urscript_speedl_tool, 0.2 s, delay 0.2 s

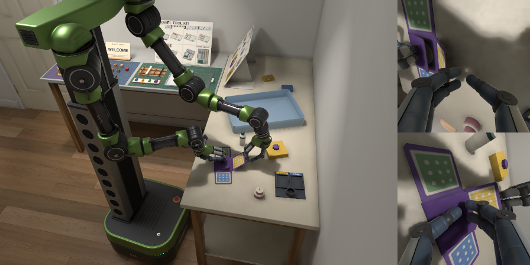R 49 1163 1099, 76 64 14, 65 -73 -20, 6, tips 0 -12 145, 12 11 146, -12 11 146. L 187 1153 1077, -41 91 -11, 91 41 -4, 7, tips 0 13 146, 12 -12 146, -12 -11 147. Base. Camera 1999, -4 67 74, 100 6 0

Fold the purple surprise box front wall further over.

speedl(in_tool([-0.002, -0.003, 0.000, 0.00, 0.00, 0.00]), a=5) # right
rq_move(241) # right
set_thumb([0.000, 0.000, 0.000]) # right
set_index([0.000, 0.000, 0.000]) # right
set_middle([0.000, 0.000, 0.000]) # right
speedl(in_tool([0.000, 0.000, 0.000, 0.00, 0.00, 0.00]), a=5) # left
rq_move(241) # left
set_thumb([0.000, 0.000, 0.000]) # left
set_index([0.000, 0.000, 0.000]) # left
set_middle([0.000, 0.000, 0.000]) # left
set_base([0.000, 0.000, 0.00])
